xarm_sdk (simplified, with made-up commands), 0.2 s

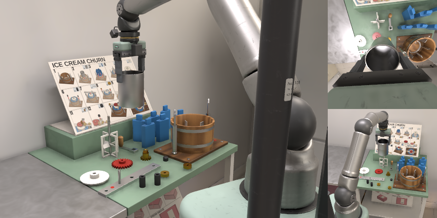R 619 114 320, 0 0 -100, 37 -93 0, 90. Base. Camera -409 505 512, 86 -43 -27, -45 -89 -1
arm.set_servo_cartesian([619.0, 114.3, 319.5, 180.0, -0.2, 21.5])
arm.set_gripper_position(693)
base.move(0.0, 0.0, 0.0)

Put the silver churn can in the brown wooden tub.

arm.set_servo_cartesian([611.4, 60.5, 326.6, 179.9, 0.0, 21.5])
arm.set_gripper_position(587)
